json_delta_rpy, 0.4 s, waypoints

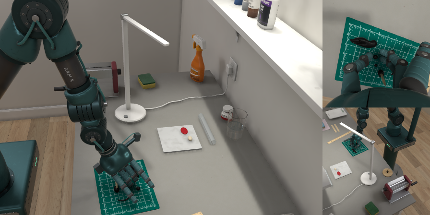R 467 -12 24, 37 6 -93, 41 -90 11, 17, tips 0 -19 144, 35 100 132, 12 17 146, -12 16 146, -35 100 132. Camera 417 -812 852, 16 81 -56, 98 -18 2

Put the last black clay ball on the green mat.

{"arm": {"position": {"x": -2.9, "y": -0.8, "z": 27.9}, "grip": 0.15, "thumb": {"thumb_x": 0.0, "thumb_y": -1.0, "thumb_z": -0.1}, "index": {"index_x": 0.0, "index_y": 2.9, "index_z": -3.0}, "middle": {"middle_x": 0.0, "middle_y": 0.4, "middle_z": 0.0}, "ring": {"ring_x": 0.0, "ring_y": -0.1, "ring_z": -0.1}, "little": {"little_x": 0.0, "little_y": 2.9, "little_z": -3.0}}}
